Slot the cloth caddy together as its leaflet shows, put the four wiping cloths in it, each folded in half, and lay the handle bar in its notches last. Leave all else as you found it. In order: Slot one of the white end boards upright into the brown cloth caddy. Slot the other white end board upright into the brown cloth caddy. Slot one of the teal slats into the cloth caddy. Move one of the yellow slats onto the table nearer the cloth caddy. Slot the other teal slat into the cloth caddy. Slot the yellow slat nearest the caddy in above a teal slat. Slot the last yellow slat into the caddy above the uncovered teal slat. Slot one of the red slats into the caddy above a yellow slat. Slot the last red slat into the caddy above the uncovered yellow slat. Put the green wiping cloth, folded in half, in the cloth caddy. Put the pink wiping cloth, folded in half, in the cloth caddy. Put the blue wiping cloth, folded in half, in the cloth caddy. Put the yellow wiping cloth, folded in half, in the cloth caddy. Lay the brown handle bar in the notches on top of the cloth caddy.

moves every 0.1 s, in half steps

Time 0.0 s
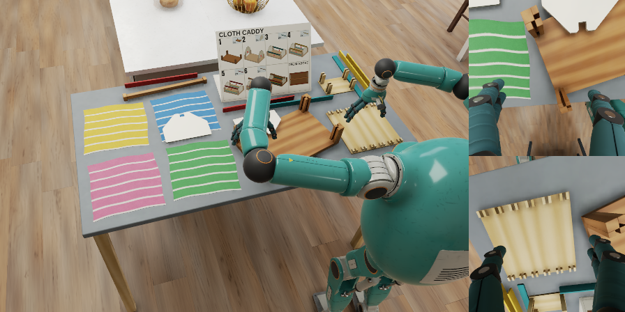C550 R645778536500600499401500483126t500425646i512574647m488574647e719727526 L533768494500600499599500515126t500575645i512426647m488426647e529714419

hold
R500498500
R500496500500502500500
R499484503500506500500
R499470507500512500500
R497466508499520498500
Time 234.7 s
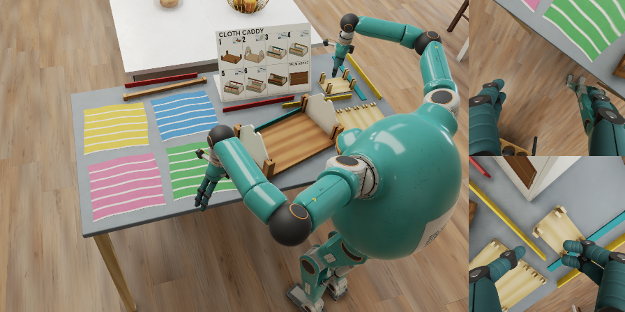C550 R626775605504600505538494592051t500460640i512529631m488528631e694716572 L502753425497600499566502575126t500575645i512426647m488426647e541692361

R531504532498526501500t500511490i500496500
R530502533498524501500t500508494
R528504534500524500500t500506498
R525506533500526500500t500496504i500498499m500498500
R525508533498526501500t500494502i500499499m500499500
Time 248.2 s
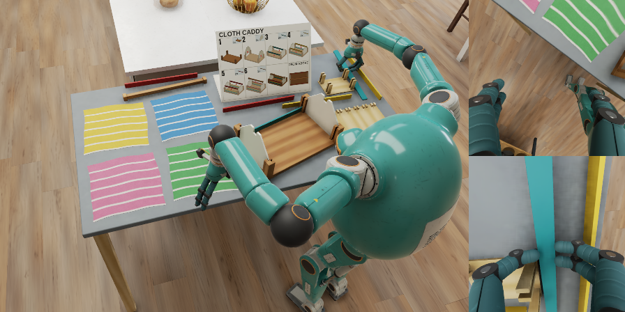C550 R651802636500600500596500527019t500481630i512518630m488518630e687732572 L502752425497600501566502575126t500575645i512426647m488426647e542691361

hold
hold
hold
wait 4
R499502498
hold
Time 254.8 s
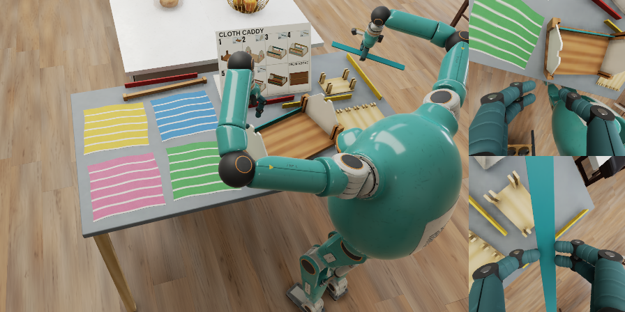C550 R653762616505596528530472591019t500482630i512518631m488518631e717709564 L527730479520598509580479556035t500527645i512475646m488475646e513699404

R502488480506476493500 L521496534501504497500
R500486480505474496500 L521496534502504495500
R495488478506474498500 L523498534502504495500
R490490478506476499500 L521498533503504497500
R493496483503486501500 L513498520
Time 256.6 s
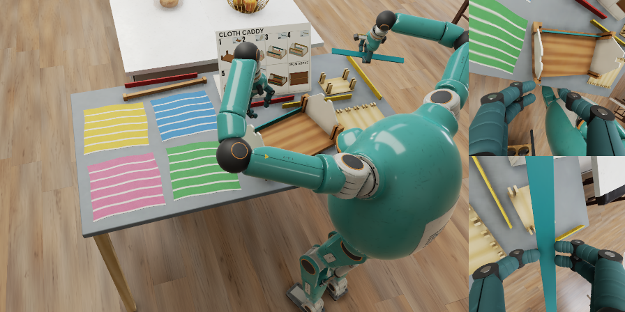C550 R650758607497593536500464593019t500482630i512518631m488518631e722706560 L534729492525596509582474551035t500527645i512475646m488475646e511700416

R471496463508474508500 L522498536499504494500
R470494465506474508500 L524498535500502496500
R468494466506474508500 L523498534503504497500
R468494466505474507500 L521496534503504497500
R470494465507474506500 L521496534502504495500
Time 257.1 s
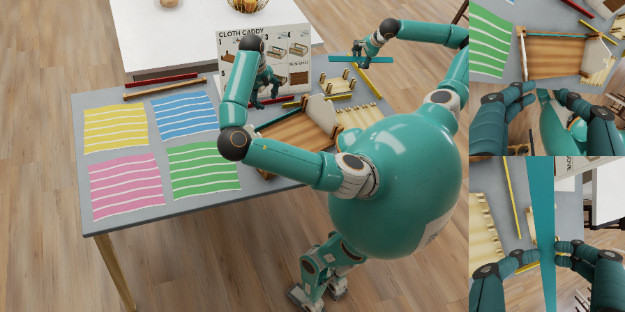C550 R642757599482590539482458589019t500482630i512518631m488518631e726704558 L540729501529595509582470548035t500527645i512475646m488475646e511701427

R468494466508476508500 L521496534502504495500
R468494466506476508500 L523496534503504497500
R470494465506474508500 L523496534501504497500
R470494465506474508500 L521498534501504497500
R469494468508474508500 L521498534503504497500e509494531
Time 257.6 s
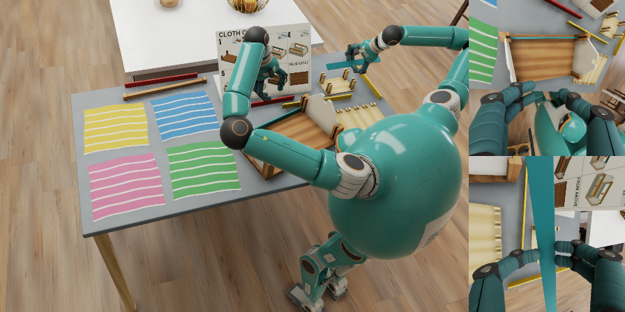C550 R632755588465585538464450578019t500482630i512518631m488518631e728704556 L546728511533594509583466544035t500527645i512475646m488475646e513701437

R468494466508474508500 L521496534502504495500
R468494466505476507500 L523496534502504495500
R468494466505476507500 L521498534503504497500
R468496466506474508500 L521496534503504497500
R469496468508474508500 L523496534
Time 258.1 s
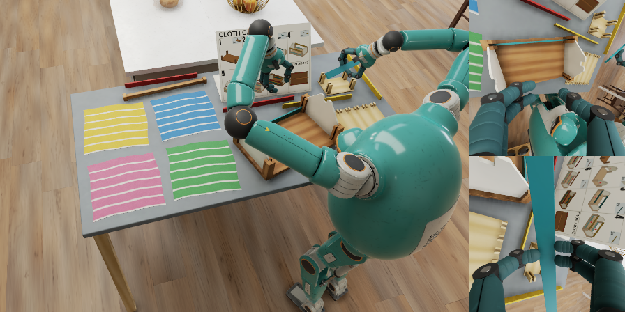C550 R623753579450580533450442564019t500482630i512518631m488518631e728704556 L552727521537592510583462540035t500527645i512475646m488475646e516700446

R469494468508476508500 L523498534501502497500
R468494466506474508500 L521498534502504495500
R469494468506474508500i500494498m500493496 L521496534502504495500
R469494468506476508500e495500504 L521496534503504497500
R468494466508476508500e492498506 L522496536503504497500
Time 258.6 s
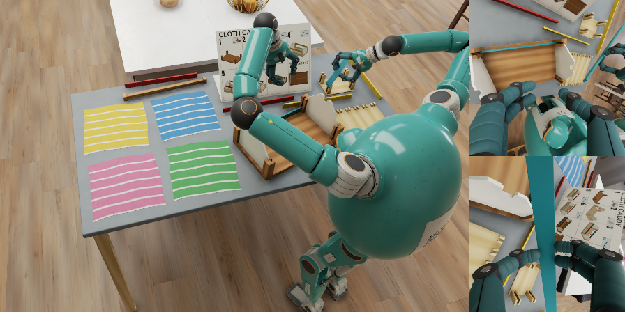C550 R614752569437574525441434547019t500482630i512518631m488518631e727705557 L559726530541591510583458537035t500527645i512475646m488475646e520701456

R468494466508474508500 L522498536503504497500
R469494468508474508500 L523496534503504497500
R469496468505474507500 L523498534500504496500
R469494468506474508500 L521496534503504497500
R469494468508476508500 L521496534503504497500
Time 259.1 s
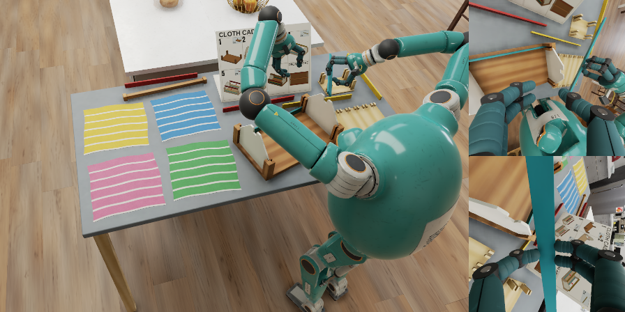C550 R605750560427568513437427528019t500482630i512518631m488518630e723707560 L565725540545589510583455533035t500527645i512475646m488475646e526701465

R469494468508476508500 L521496534502504495500
R466494467506474508500 L523496534
R467494469506474508500 L523496534501504497500
R469494468508476508500 L521498533503504497500
R467494469508476508500 L519498529503502497500
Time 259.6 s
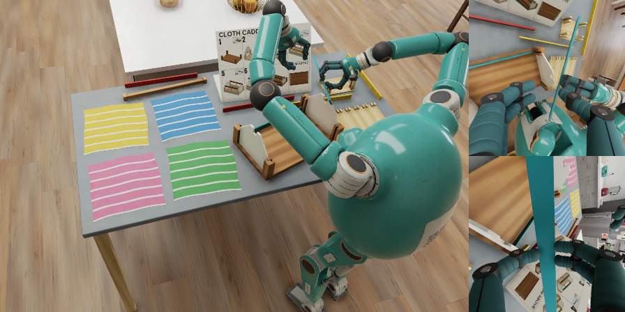C550 R596748550421562499439421508019t500482630i512518631m488518630e717710564 L571724549548587509582451529035t500527645i512475646m488475646e534700474

R467494469508474508500 L515498524501502497500
R469494468507474506500 L512498519501502497500
R473494473505478507500 L508500514
R475496478505484507500 L506498508
R486498487503490503500
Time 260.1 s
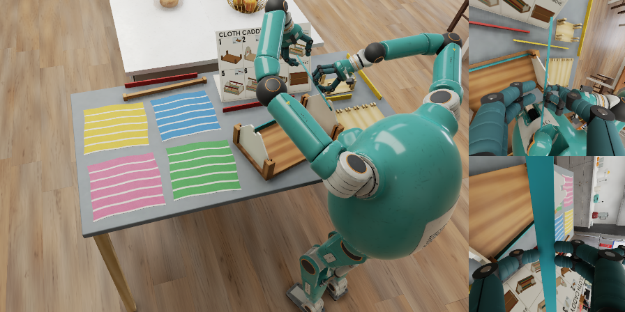C550 R589747543419557487443418492019t500482630i512518631m488518630e710714567 L573723553550586509582450528035t500527645i512475646m488475646e539700479

R495498493
R499500498500498500500
hold
hold
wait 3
L498502501
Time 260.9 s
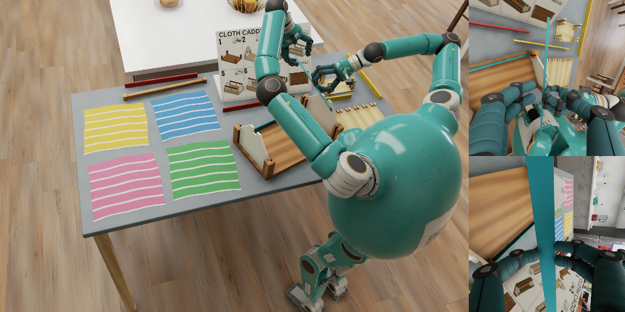C550 R588746542419557485444418490019t500482630i512518631m488518630e709714568 L573723553550586509582450528035t500527645i512475646m488475646e539700479

hold
hold
L502500499500502500500
hold
Lt500496500i500503500m500503500
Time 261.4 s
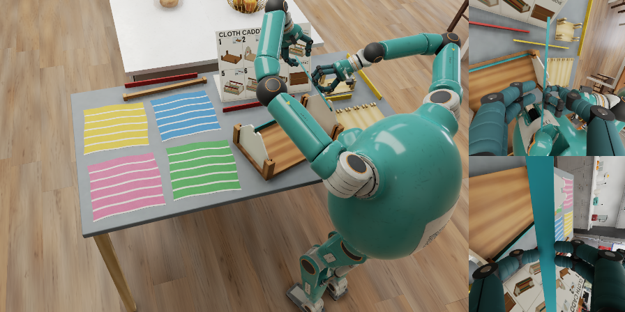C550 R588747542419557485443418490019t500482630i512518631m488518630e709714568 L573724553550586509582450527035t500527645i512475646m488475646e539700479

L501502502t500495500i500504500m500504500
L503504501i500504500m500504500
L506514498502500499500i500501500m500501500
L509522496t500491498i500506499m500506499
L514530496501502497500t500498500i500501500m500501500
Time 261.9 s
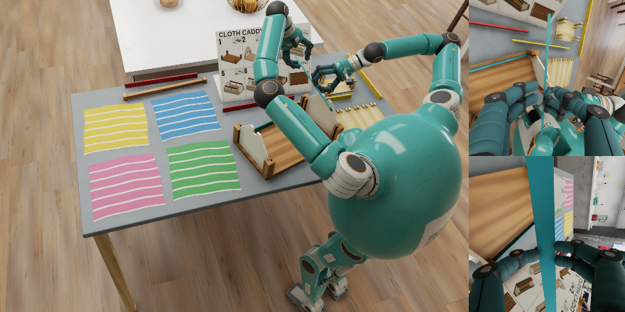C550 R588747542419557485443418490019t500482630i512518631m488518630e709714568 L575727553550586509582449526021t500518645i512480646m488480646e537702478

L517536495501504497500t500492498i500506499m500506499e484518494
L520538496501502497500t500503501i500499501m500499501
L518534497501502497500
L514528498
L513524501i500499500m500499500
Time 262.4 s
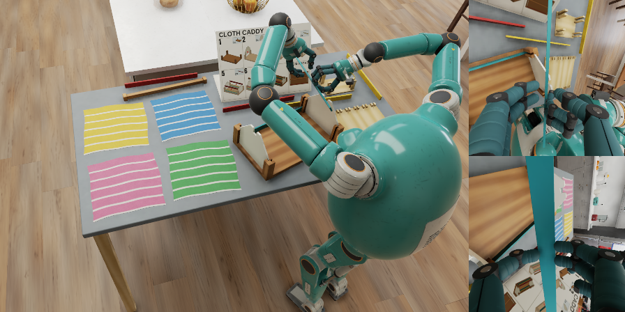C550 R588746542419557485444418490019t500482630i512518631m488518630e709714568 L580736552552585509582447524023t500520645i512480647m488480647e534708477

L512520502
L510516502t500501500
L507510501
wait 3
L500500500
hold
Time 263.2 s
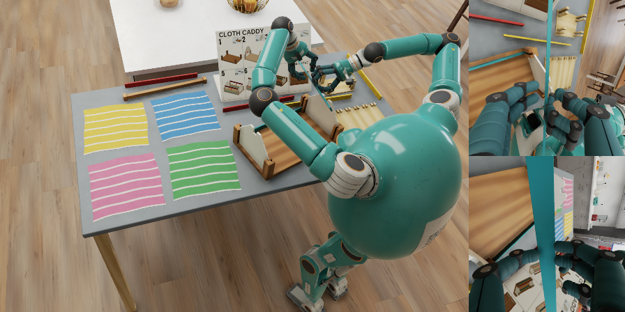C550 R588747542419557485443418490019t500482630i512518631m488518630e709714568 L582739553552585509582447524024t500521645i512480646m488480646e534710477

L502504499
L504506500
L505508502
L507510501
L506510499
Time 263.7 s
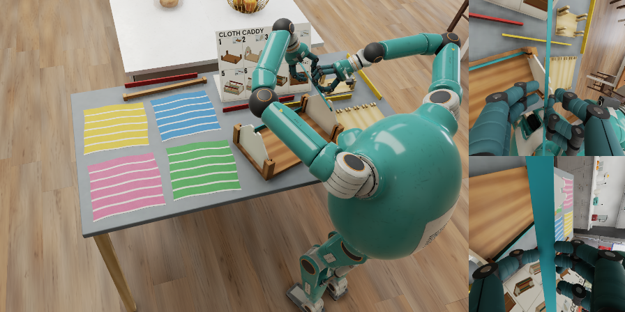C550 R588747542419557485443418490019t500482630i512518631m488518630e709714568 L583741553552585509582447524024t500521645i512480646m488480646e534711478

L506510499
L504510500
L505510502
L507510501
L507510501
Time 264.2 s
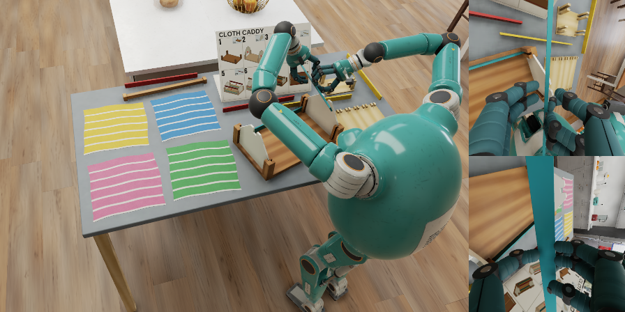C550 R588747542419557485443418490019t500482630i512518631m488518630e709714568 L585744553552585509582447524024t500521645i512480646m488480646e534712478

L504508500501500502500
Rt500510493m500494497 L504508500
hold
hold
L500500500
